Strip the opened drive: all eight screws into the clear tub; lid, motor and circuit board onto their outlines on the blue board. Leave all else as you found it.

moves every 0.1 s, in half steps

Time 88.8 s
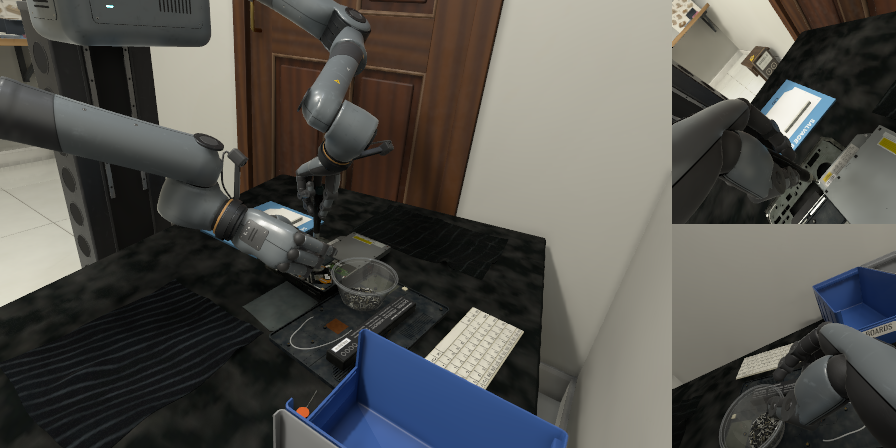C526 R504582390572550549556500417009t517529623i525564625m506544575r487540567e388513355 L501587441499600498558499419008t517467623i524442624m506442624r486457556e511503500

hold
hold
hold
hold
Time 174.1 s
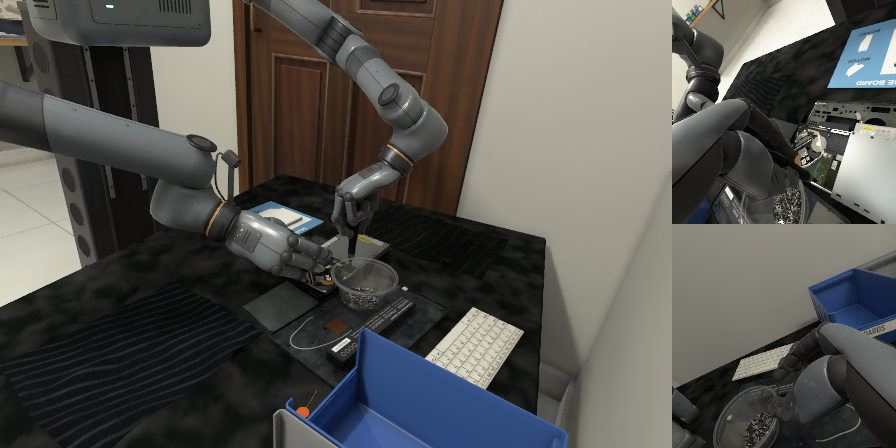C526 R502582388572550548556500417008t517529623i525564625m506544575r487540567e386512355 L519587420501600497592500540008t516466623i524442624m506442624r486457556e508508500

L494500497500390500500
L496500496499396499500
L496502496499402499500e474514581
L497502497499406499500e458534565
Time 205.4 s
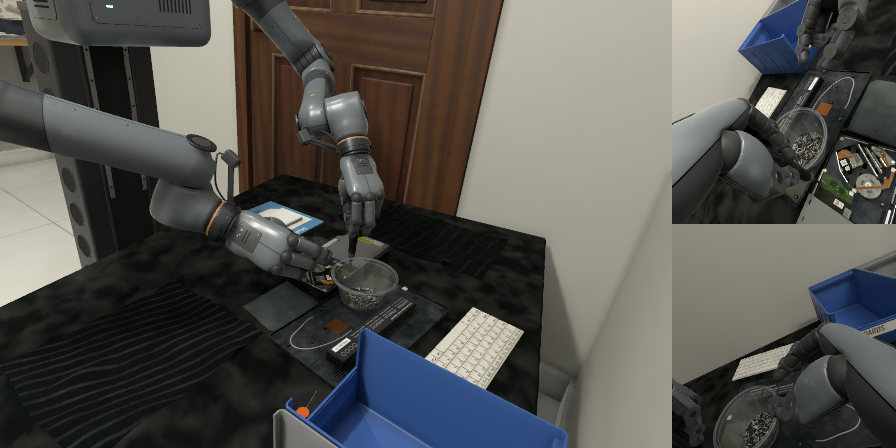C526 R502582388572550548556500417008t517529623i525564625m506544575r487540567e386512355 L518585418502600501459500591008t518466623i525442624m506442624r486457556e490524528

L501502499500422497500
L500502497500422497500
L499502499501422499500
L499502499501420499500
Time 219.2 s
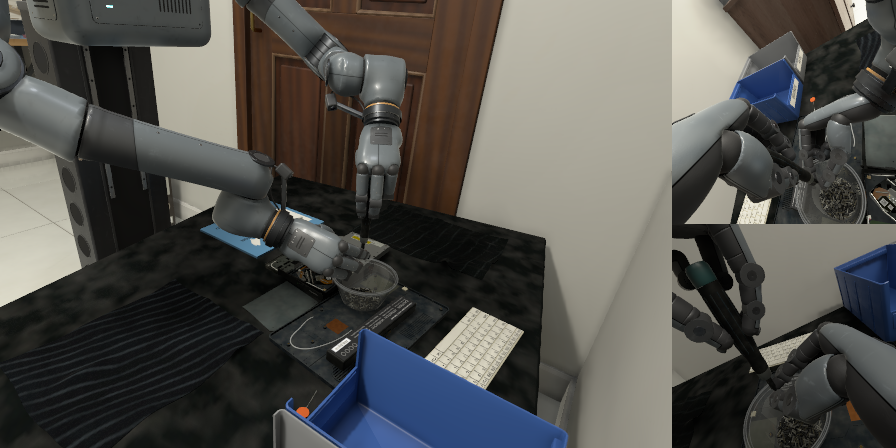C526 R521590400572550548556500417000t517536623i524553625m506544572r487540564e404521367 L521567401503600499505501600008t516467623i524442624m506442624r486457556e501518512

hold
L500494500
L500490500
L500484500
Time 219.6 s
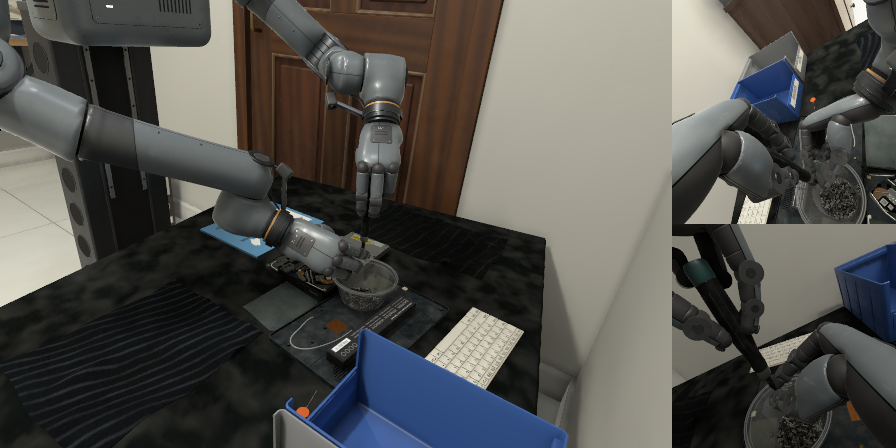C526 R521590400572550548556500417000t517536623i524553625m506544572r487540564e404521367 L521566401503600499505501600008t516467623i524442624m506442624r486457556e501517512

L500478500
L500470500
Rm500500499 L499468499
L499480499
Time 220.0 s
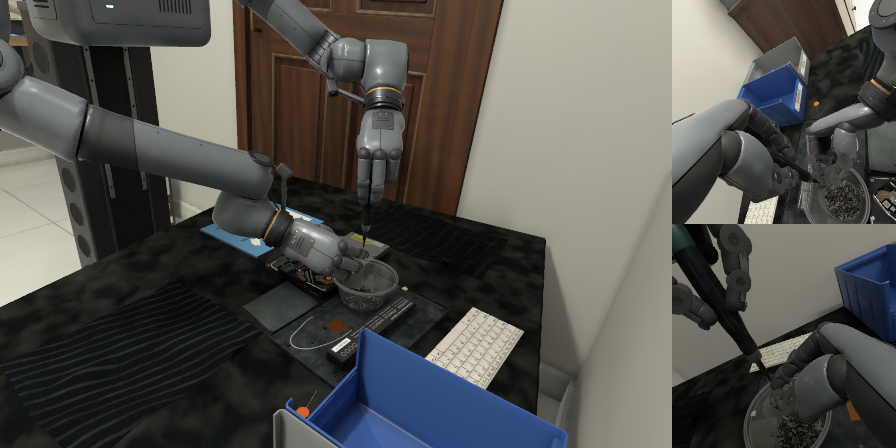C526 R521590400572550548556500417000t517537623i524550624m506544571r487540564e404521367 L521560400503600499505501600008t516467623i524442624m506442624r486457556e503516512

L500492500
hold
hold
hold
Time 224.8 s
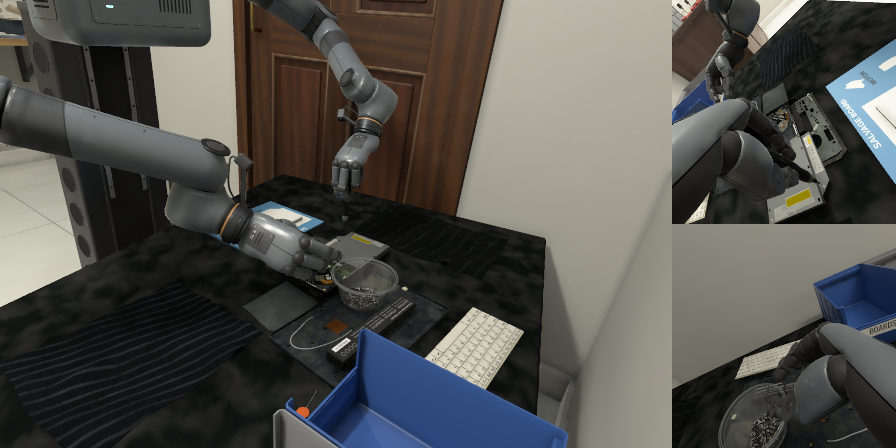C526 R506584391572550548556500417008t517529623i525563625m506544575r487540566e390515357 L515585460503600498556500583008t516467623i524442624m506442624r486457556e492499553

L503498506500606503500
L506500506500586503500
L506500503500556503500t507463481i499519491
L503500503501528501500
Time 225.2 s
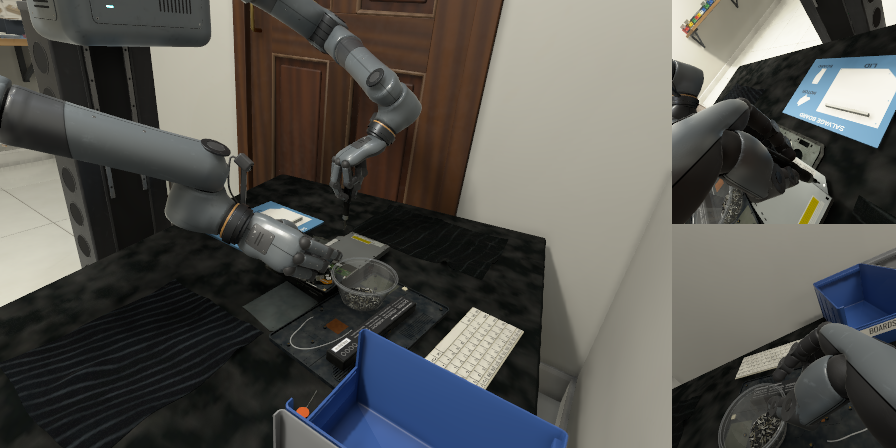C526 R506584390572550548556500417008t517529623i525563625m506544575r487540566e390515357 L517585461500600496591501541008t517467623i524442624m506442624r486457556e499504541

hold
hold
R501500501
R500500500 L500500500500500500500
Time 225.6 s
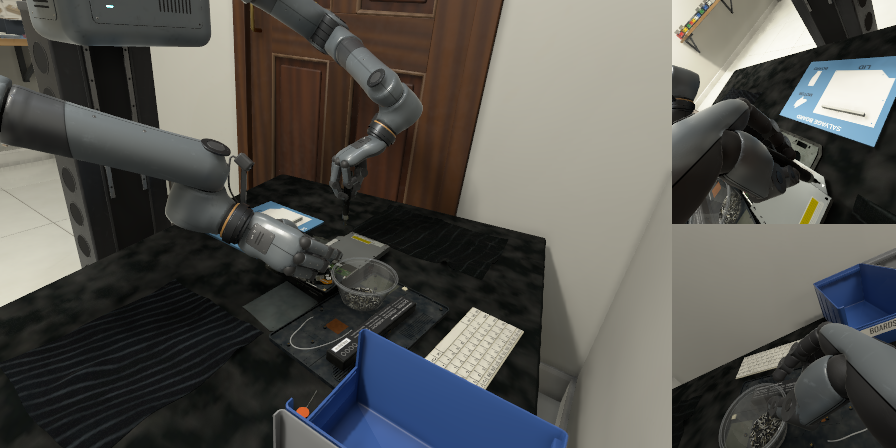C526 R507584391572550548556500417008t517529623i525563625m506544575r487540566e390515357 L517585461500600497592501540008t518466623i525442624m506442624r486457556e500504540

L501500499500512503500
L506500497501530504500
L508500494501560507500t505464482
L510500496503590508500
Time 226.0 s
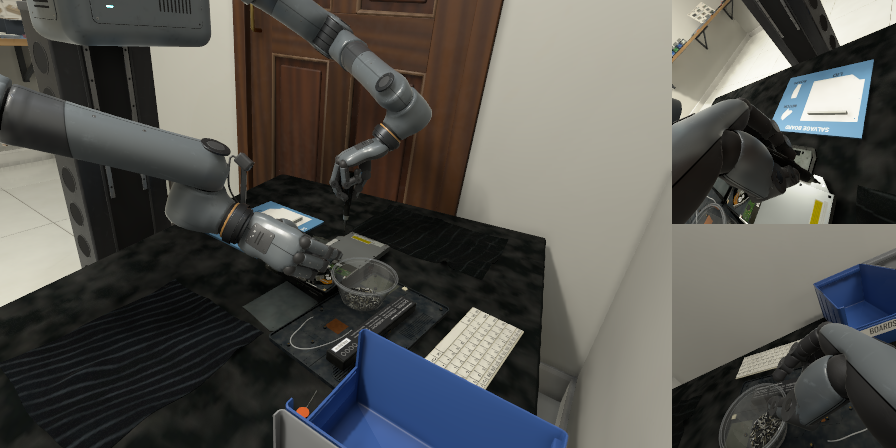C526 R506584391572550548556500417008t517529623i525563625m506544575r487540566e390515357 L518585461495600498600505508008t518466623i525442624m506442624r486457556e503506533

L506500497500604506500
L500500500496608499500e522496438
L497500503496588496500
L496500504497556494500
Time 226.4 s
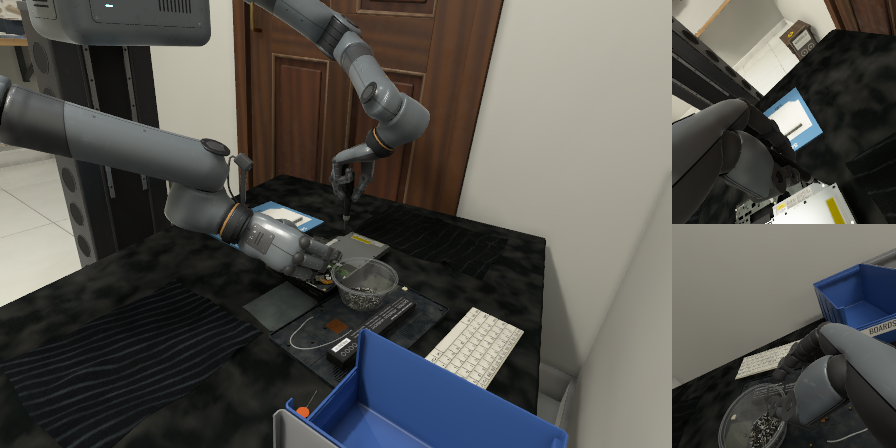C526 R506584390572550548556500417008t517529623i525563625m506544575r487540566e390515357 L518585461495600499581504441008t518466623i525442624m506442624r486457556e507506519

L494500503497526497500
R501500501 L497500503499510499500
hold
L500500500t504464482
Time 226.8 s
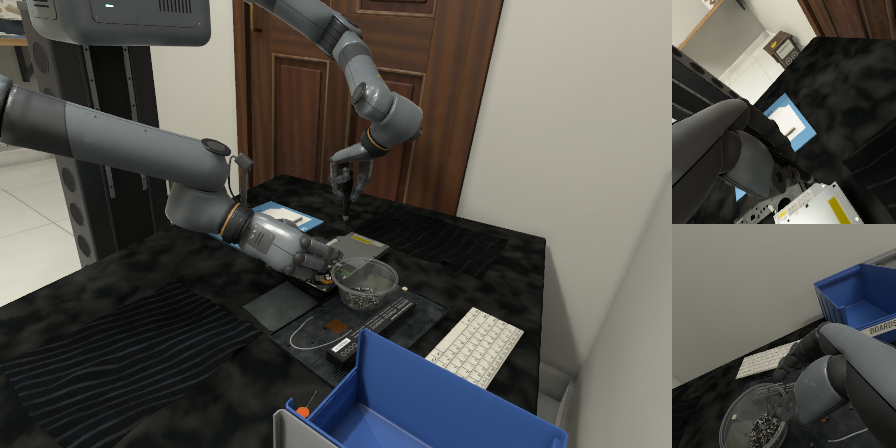C526 R507584391572550548556500417008t517529623i525563625m506544575r487540566e390515357 L518585461496600499576502435008t518466623i525442624m506442624r486457556e507506519

R499500499
L500502497
L500508497
L500510497
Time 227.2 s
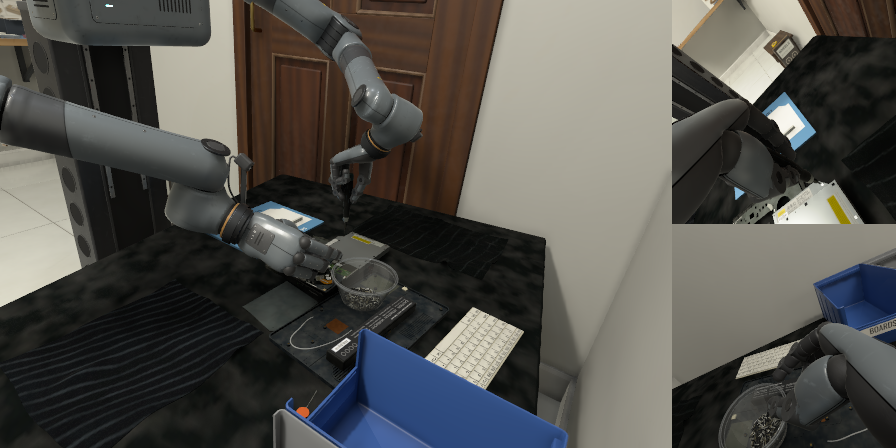C526 R506584391572550548556500417008t517529623i525563625m506544575r487540566e390515357 L518586460496600499576502435008t517466623i525442624m506442624r486457556e507506519

L500508500
L501506501
L500504500
L500504500
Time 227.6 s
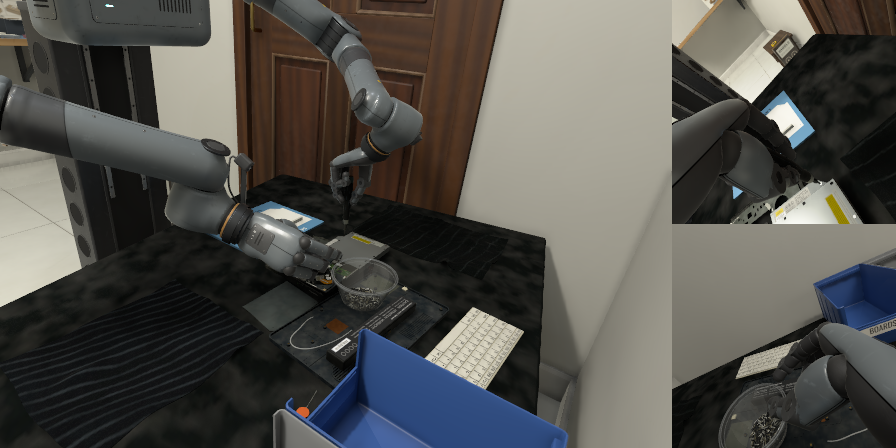C526 R506584391572550548556500417008t517529623i525563625m506544575r487540566e390515357 L518588460496600499576502435008t517466623i525442624m506442624r486457556e507507518

hold
hold
hold
hold
hold
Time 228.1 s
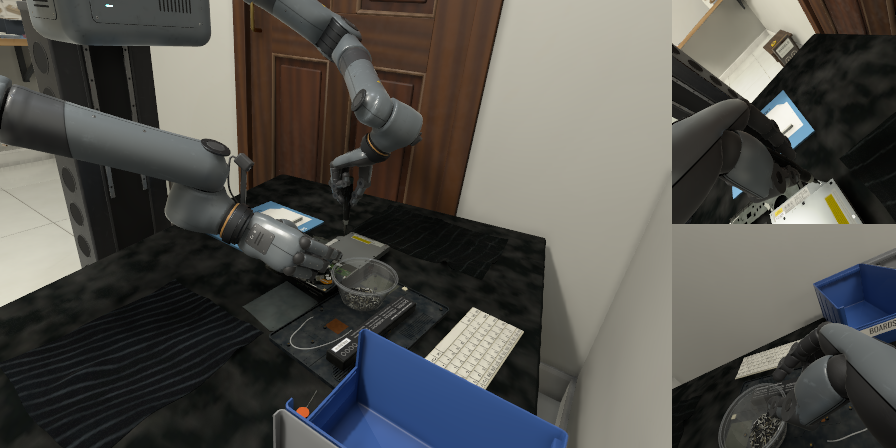C526 R506584391572550548556500417008t517529623i525563625m506544575r487540566e390515357 L518588460496600499576502435008t517466623i525442624m506442624r486457556e507507518

Lt503464482
hold
L500502500
hold
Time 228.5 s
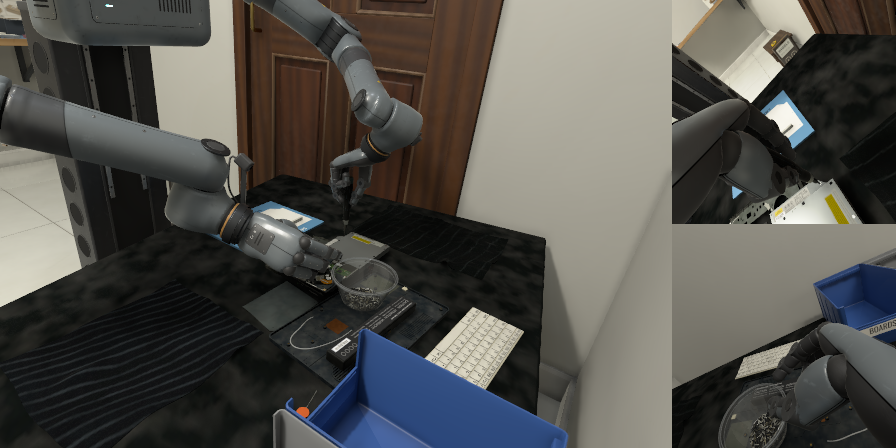C526 R506584391572550548556500417008t517529623i525563625m506544575r487540566e390515357 L518588460496600499576502435008t517466623i525442624m506442624r486457556e507507518

L500502500
hold
hold
L500502500
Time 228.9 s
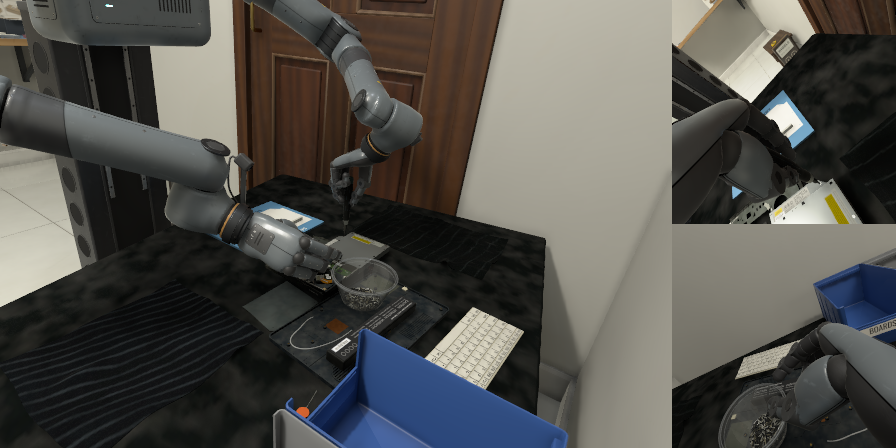C526 R506584391572550548556500417008t517529623i525563625m506544575r487540566e390515357 L518588460496600499576502435008t517466623i525442624m506441624r486457556e507507518

L500502500500490500500
L500504500500470500500
L499504501500442500500
L499502504500410500500
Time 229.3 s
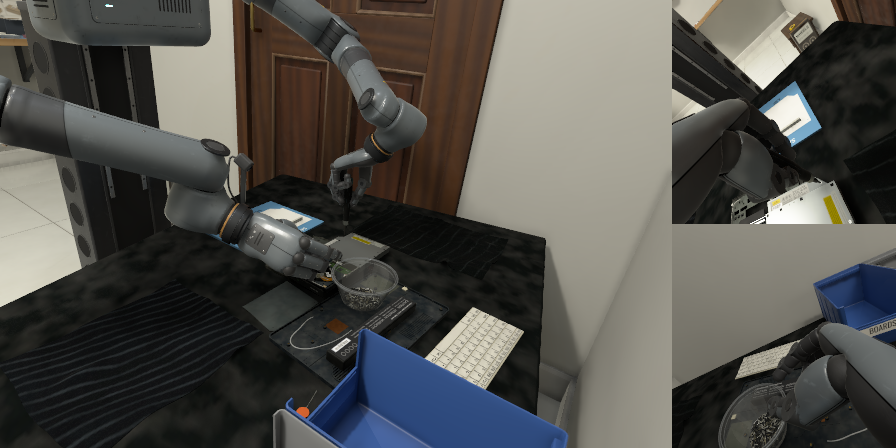C526 R506584391572550548556500417008t517529623i525563625m506544575r487540566e390515357 L518588460497600498589502454008t516466623i525442624m506441624r486457556e506508521

L499500504500390500500
L497500503499382499500
L496500501499382499500e464484591
L496500499500384500500
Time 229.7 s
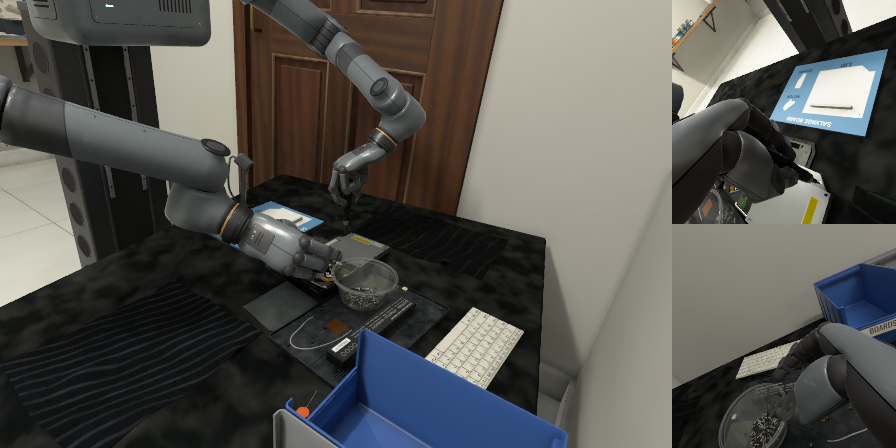C526 R506584391572550548556500417008t517529623i525563625m506544575r487540566e390515357 L517588461500600496593501537008t516466623i525442624m506441624r486457556e500506538

L496500496500386500500
L494500494499390499500
L494500494499398499500
L499500496499406499500
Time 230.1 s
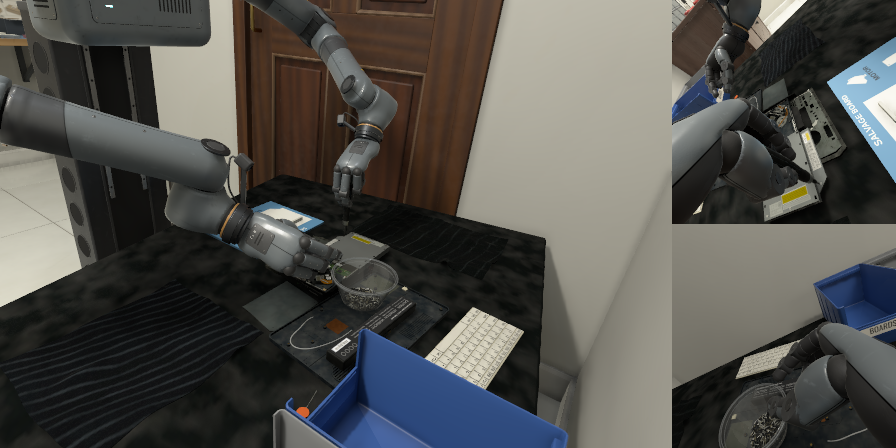C526 R506584391572550548556500417008t517529623i525563625m506544575r487540566e390515357 L516588460503600498545501589008t516466623i524442624m506441624r486457556e490501554

L500500497499412499500e441520540
L501500501499416499500e403570531
L504500507499414499500
R500498500 L504502507500406497500e350618484
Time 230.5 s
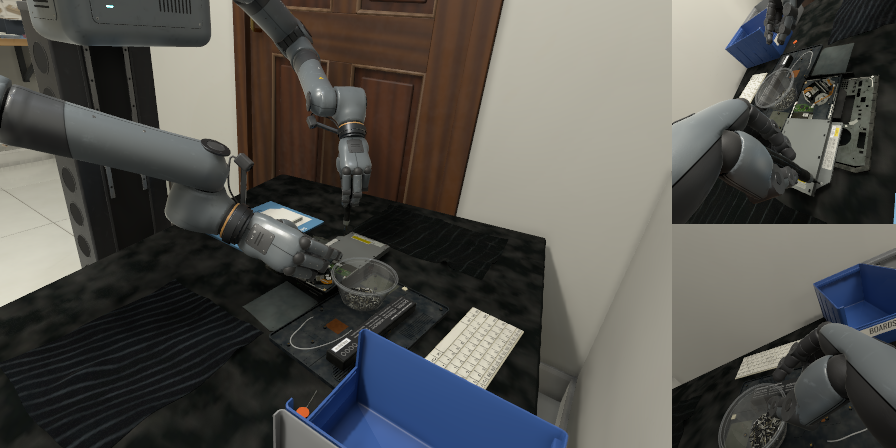C526 R506584391572550548556500417008t517529623i525563625m506544575r487540566e390515357 L517587460503600500474501596008t516466623i524442624m506441624r486457556e472513560

L500502500500400497500e337626443
L497502497500392497500t506465483m500519489
L497502494503384497500
L499502496503380497500e397572359
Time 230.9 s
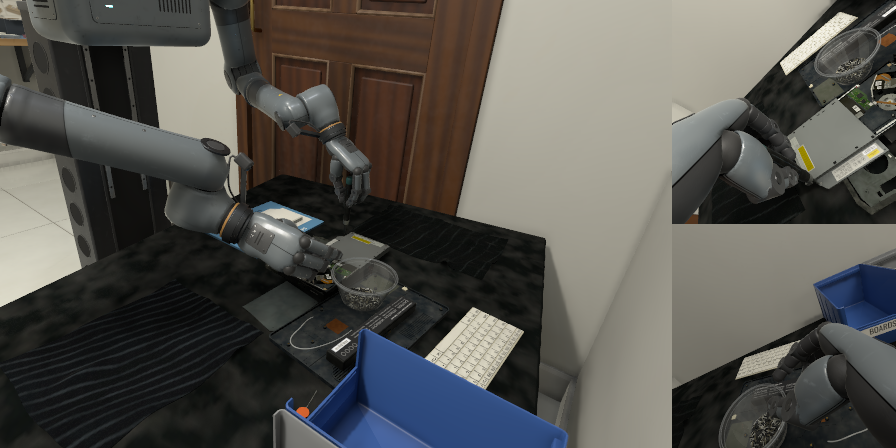C526 R506584391572550548556500417008t517529623i525563625m506544575r487540566e390515357 L517587459503600502413502549008t516466623i525442624m506441624r486457556e440537541

L499504496501382499500e462544384
L500500497501398499500e522524429
L503492500503426497500e542514457
L504490501503480500500e531502497
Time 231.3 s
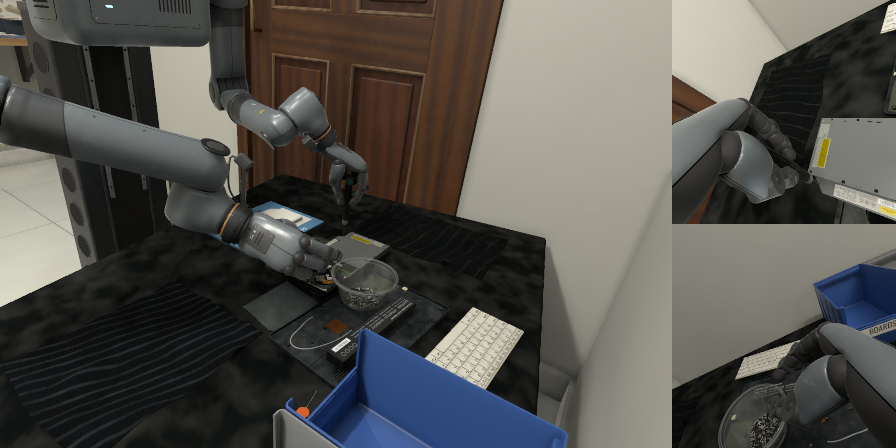C526 R506584390572550548556500417008t517529623i525563625m506544575r487540566e390515357 L517586459501600504403502477008t516466623i525442624m506441624r486457556e438543524

L501492499503548503500e525484558
L497494497501594504500e533464603
L499496499500606506500
L501498501497610506500e575430612
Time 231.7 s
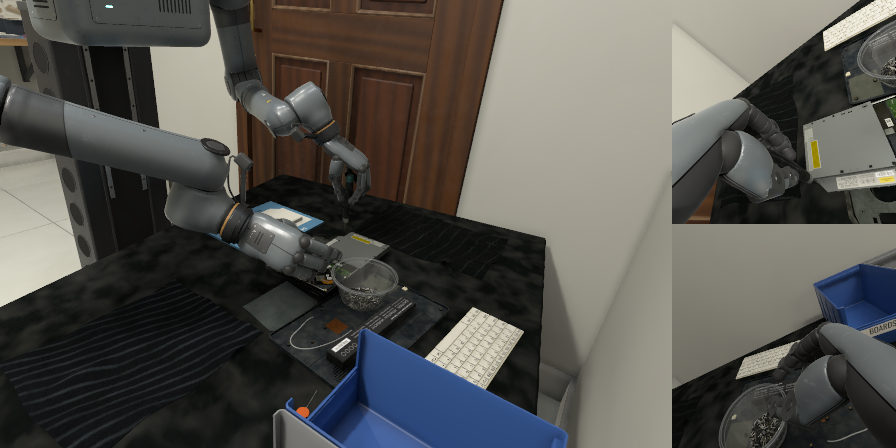C526 R506584391572550548556500417008t517529623i525563625m506544575r487540566e390515357 L517585459501600505405500531008t516466623i525442624m506441624r486457556e446537541

L501498501497610506500
L503498503496604504500e615392582
L506498506496600504500
L507498507496594504500
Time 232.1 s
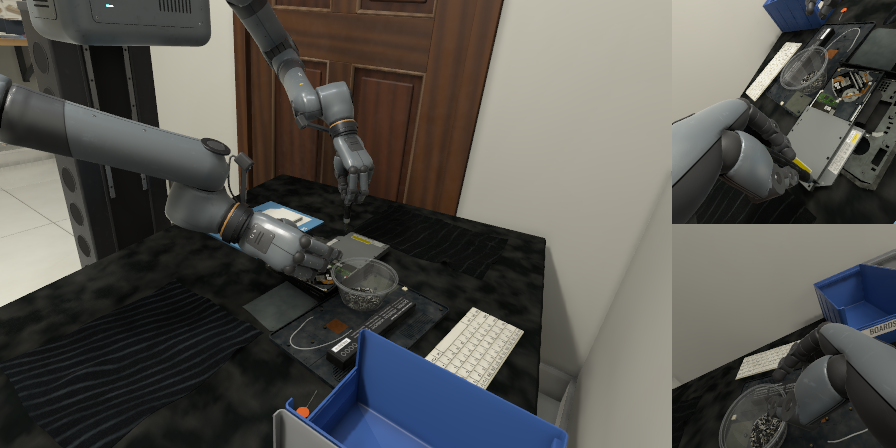C526 R506584391572550548556499417008t517529623i525563625m506544575r487540566e390515357 L517586459502600503456498590008t516466623i525442624m506441624r486457556e470515559

L504496501496586504500
L504494496497578503500
L500494494497578503500
L499496496497580503500
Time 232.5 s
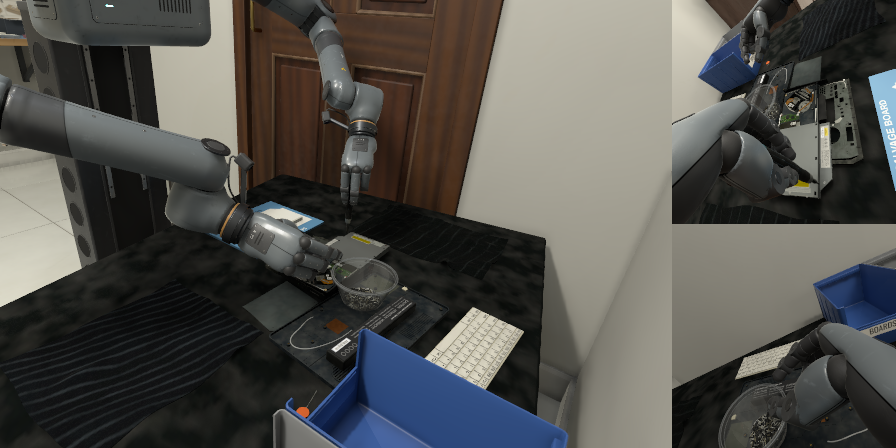C526 R506584390572550548556500417008t517529623i525563625m506544575r487540566e390515357 L517586459501600501516499599008t516466623i525442624m506441624r486457556e493495555

L496498496496582504500
L497498500496594504500
L503498506496604504500
L504498504496608504500
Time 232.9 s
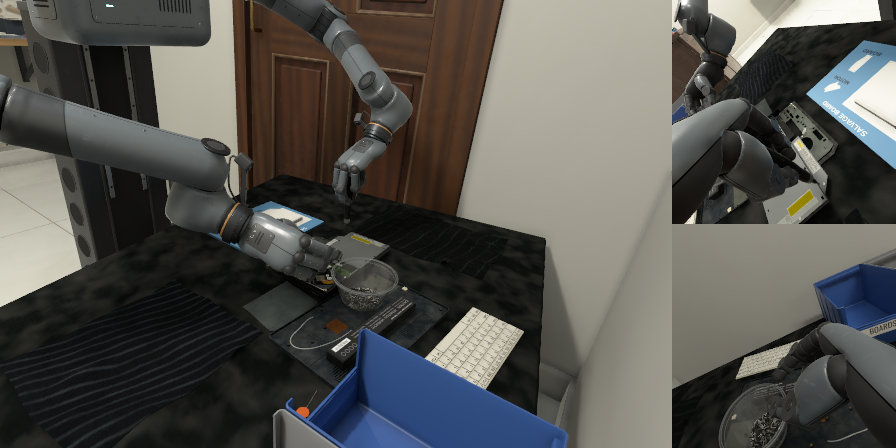C526 R506584391572550548556500417008t517529623i525563625m506544575r487540566e390515357 L517587460499600498575502566008t516466623i525442624m506441624r486457556e500500543

L504500501497608506500
L503500500499608504500e536516412
L503498500499608501500
L500498500497608500500
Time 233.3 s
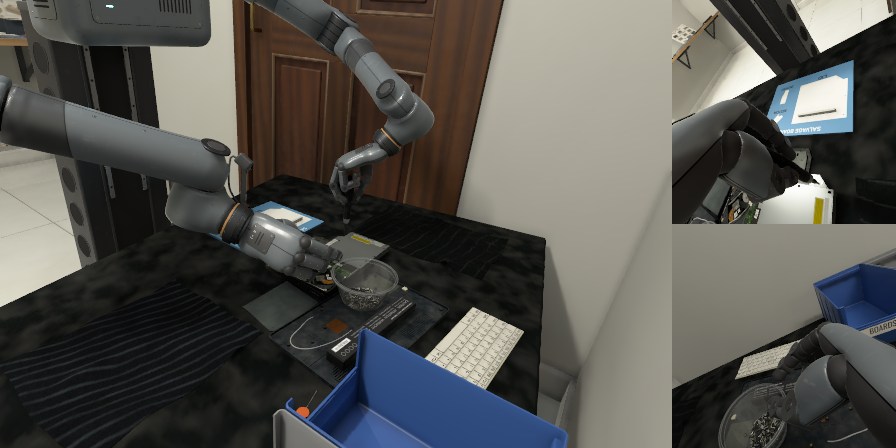C526 R506584390572550548556500417008t517529623i525563625m506544575r487540566e390515357 L518587460496600498599504491008t516466623i525442624m506441624r486457556e507504526

L499500499497604500500
L500502500499578499500
L499502499499546496500
L499502501500522497500
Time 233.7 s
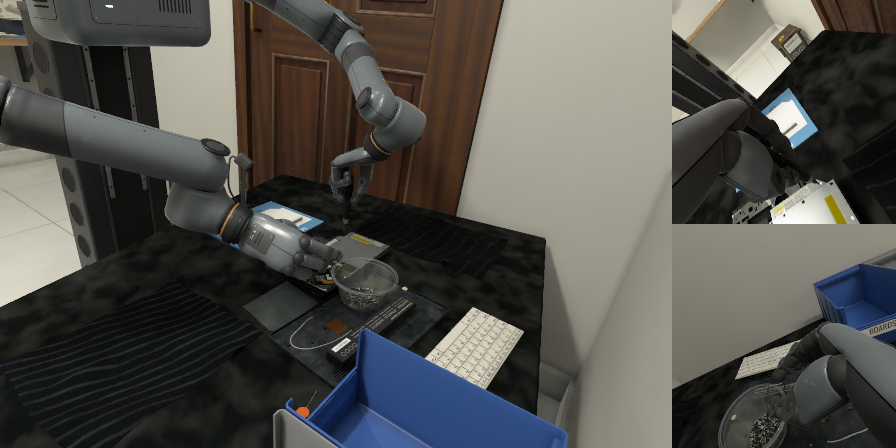C526 R506584390572550548556500417008t517529623i525563625m506544575r487540566e390515357 L518587460496600499578502438008t516466623i525442624m506441624r486457556e509505518

L499504501
hold
hold
hold
